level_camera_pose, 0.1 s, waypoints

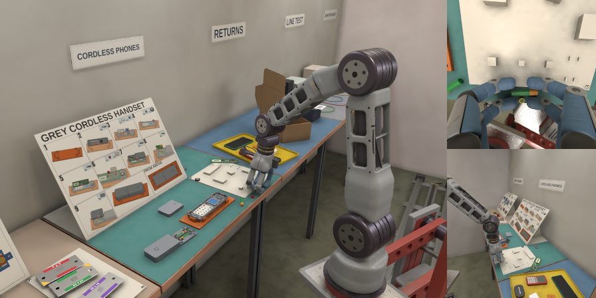R 137 665 1141, -9 99 5, 48 0 88, 15, tips 18 -16 131, 18 16 130, -18 16 130, -18 -15 131. Base. Camera 1467, 1 41 91, 100 -2 0
R534666535491599505548500588015t500500500i500500500m500500500r500500500 B500500500

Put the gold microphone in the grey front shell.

R534666535491599505548500588014t500502499i500499500m500499500r500501500
